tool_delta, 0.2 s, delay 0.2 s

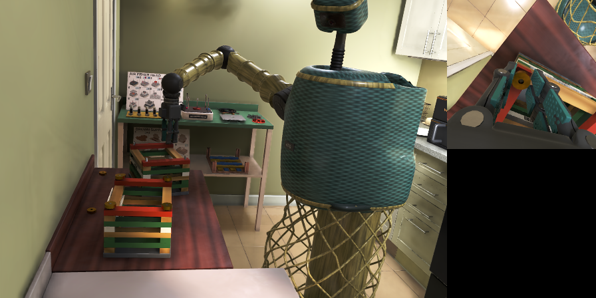R -191 456 1626, 0 100 0, 58 0 -82, 28. Base. Camera 626, 2 29 96, 100 -9 0

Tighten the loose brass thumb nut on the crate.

R501499501499500509472
